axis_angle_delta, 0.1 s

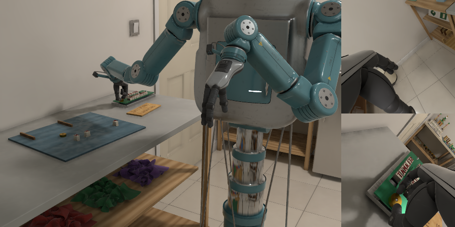R -162 -711 878, -1 -1 -100, -100 -5 1, 10, tips 13 30 107, 20 64 108, 6 45 63. L 469 57 1106, 0 0 -100, -100 0 0, 96, tips 15 12 123, 21 -106 124, 4 -106 125. Base. Camera 1332 414 1406, -83 -47 -31, -49 87 0

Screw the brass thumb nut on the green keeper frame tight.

right position: 0.0 -0.1 -0.2; rotation: 0.19 -0.26 -0.95 0.8; gripper: 0.0; thumb: 0.6 0.9 -0.4; index: 0.1 -0.9 -0.4; middle: 0.0 0.0 0.1
left position: 0.0 -0.1 0.0; rotation: 0.93 -0.37 0.05 0.1
base: 0.0 0.0 0.0
